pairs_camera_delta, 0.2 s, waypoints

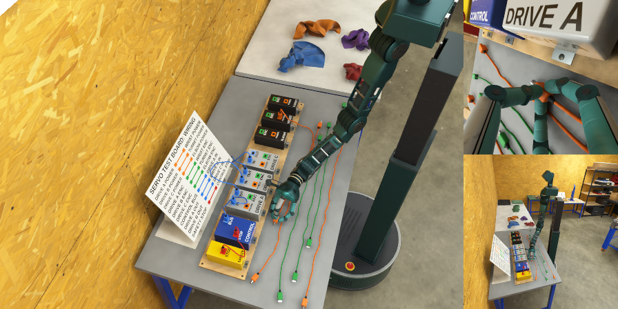R 180 254 1750, -41 90 17, 43 3 90, 9, tips 0 -6 146, 13 8 151, -15 9 151. Base. Camera 1556, -5 -62 -78

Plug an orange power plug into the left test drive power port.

position x=+1 y=-19 z=-13 rotation rx=+0.0 ry=-0.1 rz=+0.4 grip=+11 thumb thumb_x=+0 thumb_y=+15 thumb_z=-11 index index_x=-34 index_y=-20 index_z=-29 middle middle_x=+35 middle_y=-20 middle_z=-28 | base forward=+0 left=+0 turn_left=+0.0
